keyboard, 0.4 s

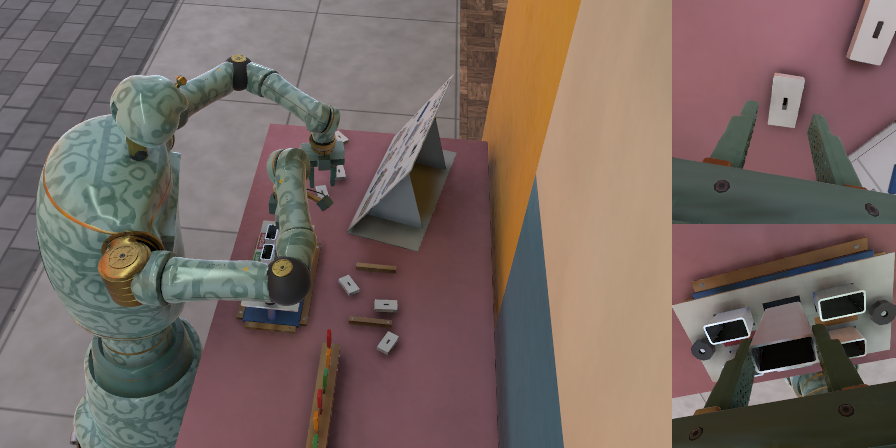R -89 1259 1217, -1 100 0, -12 0 -99, 49. L -21 1369 1527, -1 100 0, 99 1 13, 45. Base. Camera 2244, 1 71 71, 100 -1 0

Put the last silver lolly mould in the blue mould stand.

R> x10 L> d3 f2 s2 q3
